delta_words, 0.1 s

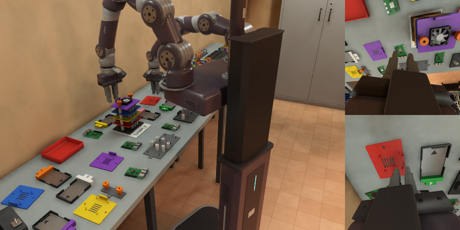R -124 685 1586, 0 100 0, 95 0 -33, 14. L -291 538 1187, 0 100 0, 75 0 67, 24. Base. Camera 1604, -2 47 88, 100 4 0

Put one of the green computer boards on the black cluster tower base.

R down 16 tipaway 0 B500500500
